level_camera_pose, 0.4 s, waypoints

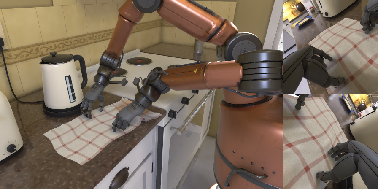R -187 427 719, -6 100 2, -57 -1 -82, 50, tips 13 8 105, 18 70 106, 3 70 105, -10 71 103. L -74 427 627, -28 92 27, 69 0 72, 33, tips 13 -8 104, 13 -71 106, 5 -36 62, -8 -34 55. Camera 1353, 0 43 90, 100 0 0
R453607430494600502443499418050t500500500i500500500m500500500r500500500 L482607407472592527569500572033t500500500i500500500m500500500r500500500

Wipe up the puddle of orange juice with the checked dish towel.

R453608430494600502444499418044t500506500i500497500m500498500r500494500 L482608407472592527569500572027t499495500i500505500
